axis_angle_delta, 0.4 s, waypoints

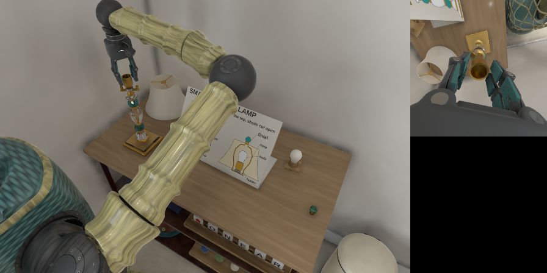R 626 204 356, 0 0 -100, -88 48 0, 44. Base. Camera 30 -544 943, 58 40 -71, 54 -84 -3

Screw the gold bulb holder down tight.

position: 0.0 0.0 0.0; rotation: -0.12 0.07 0.99 0.4; gripper: 2.5
base: 0.0 0.0 0.0
